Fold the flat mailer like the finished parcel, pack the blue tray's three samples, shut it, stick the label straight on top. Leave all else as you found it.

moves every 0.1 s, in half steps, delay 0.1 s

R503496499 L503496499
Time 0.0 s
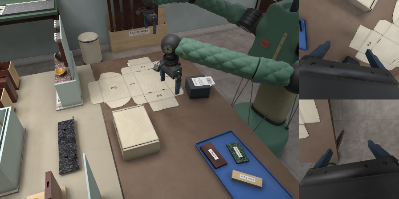C541 R501678649500600500450500587110e590645737 L522668468500600500450500587110e641628427

L503496499 B501498494
B503493480
B506486463
B509481450
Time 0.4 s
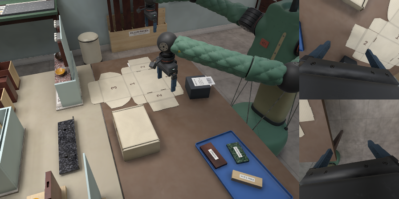C541 R503678663500600501455500590110e596645746 L513668482500600500456500590110e629628435

B510478443
B509478443
B507481451
B505487466
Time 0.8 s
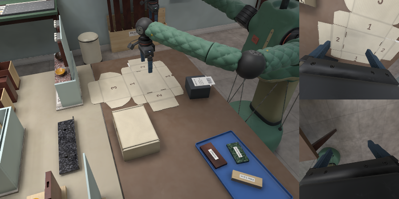C541 R509679704500600500470501596110e616645769 L491668523501600499471501596110e599628456

B503494483
hold
hold
hold
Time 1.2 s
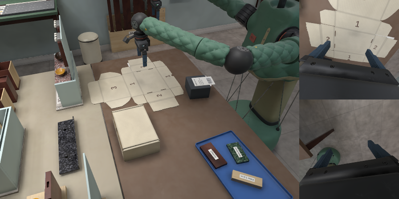C541 R512678709500600500473500596110e620645773 L488668529500600500473500596110e594629460

hold
hold
hold
hold
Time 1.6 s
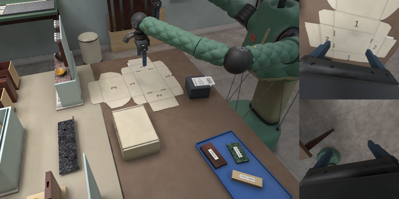C541 R512679711500600500473500596110e620645773 L488668530500600500473500596110e594628461

hold
hold
R480502451500500500460 L504520454500498500460
R461508403500500500460 L505544408500498500460
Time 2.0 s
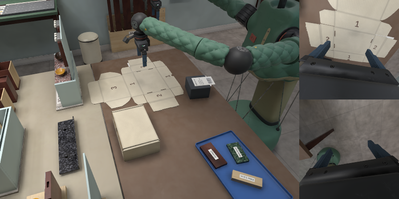C541 R510679707500600500473500596110e617643772 L488669527500600499473501596110e595630459

R450508375502498501460 L504560380502498501460e527542449
R450508379500498500460 L506560386500498500460e524532458
R450510384499500502460e406440429 L507552391500498500460e525532461
R453510387499500502460e407446422 L509550396500498500460e523538465
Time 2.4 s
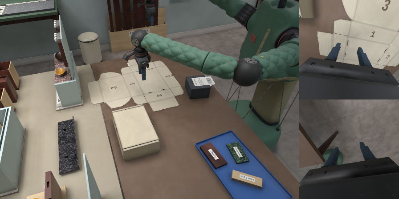C541 R499682681500600501472499596043e599630759 L489682502500600500471500596032e603636446

R454508386499498502460e408454418 L507552395499498502468e523538469
R452508385499498502476e407462411 L505550399499498502500e518534474
R451508382e410468405 L505534435500498500500
R451510386e413476403 L503512477
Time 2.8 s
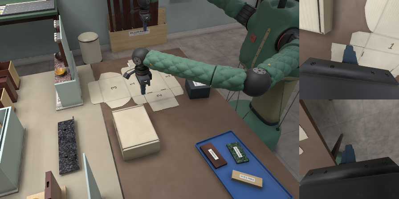C541 R488684656500600501472499596000e582621742 L489693483500600500470500595000e609642438

R451510386e414480396 L502498501
R452510385e417486391
R453510383e420494386
R453508383500498500500e426496382
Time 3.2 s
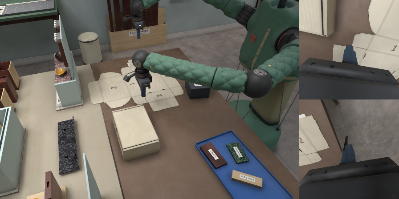C541 R477688631500600501471500596000e566616722 L490694483500600500470500595000e609642438

R451508382e429502377
R453510383e433510374 L503496499
R454510386499500502500e439518375
R452508385e443524371
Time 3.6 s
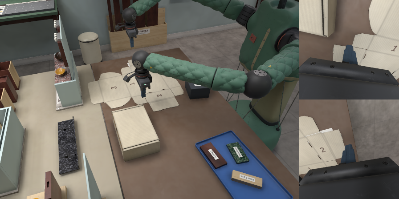C541 R466690606501600501471500596000e553616697 L489693483500600500470500595000e609642438

R453508387499498502500e450526368
R456508394e456528369
R474506437
R491504477
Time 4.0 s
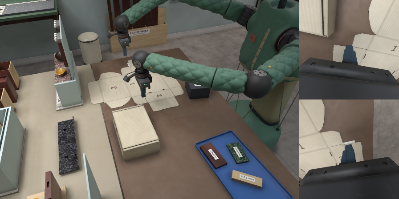C541 R457693585501600501470499595000e546619676 L489694483500600500470500595000e609642438

hold
hold
hold
hold
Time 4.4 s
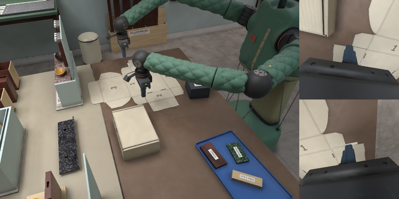C541 R457693585500600500470500595000e546619676 L490693483500600500470500595000e609642438

hold
hold
R504494502
R504492505 L504492502
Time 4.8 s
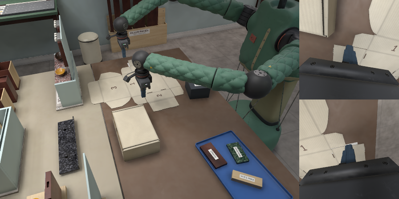C541 R457693585500600500470500595000e546619676 L490693483500600500470500595000e609642438

hold
hold
L502498501
hold
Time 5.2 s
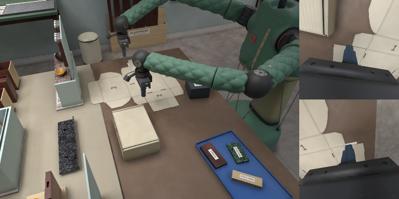C541 R457693585500600500470500595000e546619676 L490693483500600500470500595000e609641438

R502504501 L502504501
R503526499 L501526503
R501550498 L501550503
R501564498e484542474 L501564503
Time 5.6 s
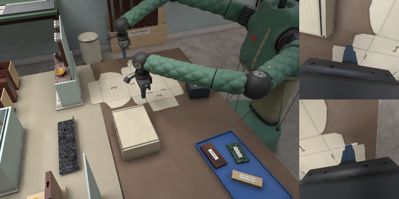C541 R457699585500600500470500595000e545622676 L489699483500600500470500595000e609645438

R502564496e486540475 L501564503
R503548495e488538476 L501550503
R505536496e488536476 L502536505
R507518490e491528475 L500516513
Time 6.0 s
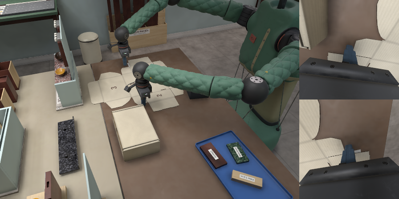C541 R457711584500600500470500595000e544627675 L489711484500600500470500595000e608650438

R507498486e492518473 L498500517
R506492489e492514473 L498494512
R502482496e494508477 L499484506
R503468495 L501470507
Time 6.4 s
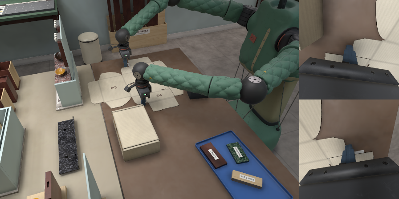C541 R458710583500600501470499595000e543626674 L489710486500600500470501595000e607650439

R505460491 L500460509
R508456489 L500456513
R507464490 L499464511e486490518
R500488504 L504488493
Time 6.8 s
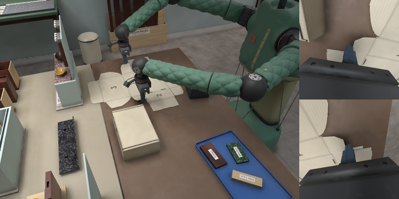C541 R459703581500600501470499595000e544623673 L488703487500600500470500595000e607646440

R493514521 L508514477
R494538520 L507538481
R501542503e490534481 L504542497
R506526492e490524472 L500526509
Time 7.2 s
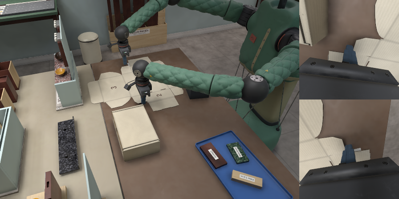C541 R457710584500600500470500595000e544627674 L489710484500600500470500595000e608650438

R506498488e492514471 L497500514
R508480489496500500500e494512481 L499480515504500502500
R506470488490500497500 L499468515510500503500
R507462481485500494500 L496460521515500506500
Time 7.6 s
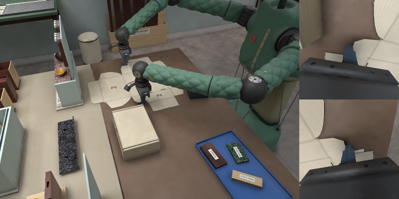C541 R458708582501600497470503595000e544626675 L488708487499600503470497595000e608650439

R509458473479500493500 L494458529521500507500
R515460463472500492500 L489458539527500509500e495514506
R517464455471500491500 L487462547529502509500e490516511
R520470445479500493500e491520477 L484470557521502507500
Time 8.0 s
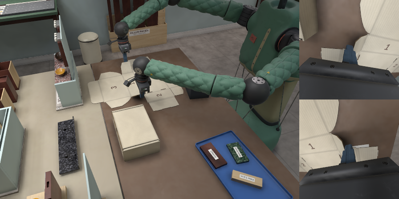C541 R461699574506598480470521593000e544628678 L486699494494598520471479593000e609650438

R519476447490500497500e489508460 L484478557510500503500
R522484441e488506449 L485484560
R523498442e486518445 L486496558
R521510443e487520443 L486510558
